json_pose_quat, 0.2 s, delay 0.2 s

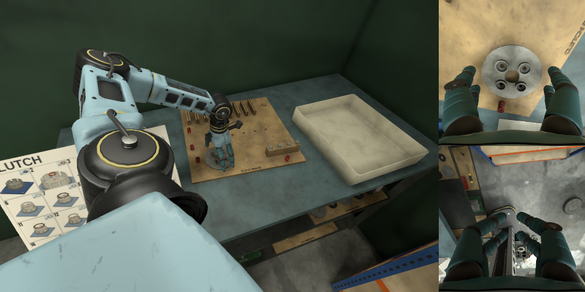R 434 -259 274, 0 0 -100, -30 -96 0, 15, tips 19 -16 131, 19 15 131, -19 16 131, -19 -16 131. L 348 484 39, 0 0 -100, -5 -100 0, 112, tips 19 66 131, 19 -66 131, -19 -66 131, -19 66 131. Base. Head 58 49. Camera 94 67 640, 34 56 -75, 85 -52 0
{"right": {"position": [0.434, -0.259, 0.274], "rotation": [0.001, 0.989, -0.150, 0.002], "gripper": 0.015, "thumb": [0.019, -0.016, 0.131], "index": [0.019, 0.015, 0.131], "middle": [-0.019, 0.016, 0.131], "ring": [-0.019, -0.016, 0.131]}, "left": {"position": [0.348, 0.484, 0.039], "rotation": [0.001, 1.000, -0.023, 0.000], "gripper": 0.112, "thumb": [0.019, 0.066, 0.131], "index": [0.019, -0.066, 0.131], "middle": [-0.019, -0.066, 0.131], "ring": [-0.019, 0.066, 0.131]}, "base": [0.000, 0.000, 0.000], "head": [1.020, 0.850]}

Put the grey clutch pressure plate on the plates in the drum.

{"right": {"thumb": [0.019, -0.016, 0.130], "ring": [-0.019, -0.015, 0.130]}, "left": {"position": [0.347, 0.484, 0.027], "thumb": [0.019, 0.065, 0.131], "middle": [-0.019, -0.065, 0.131]}, "head": [1.019, 0.850]}
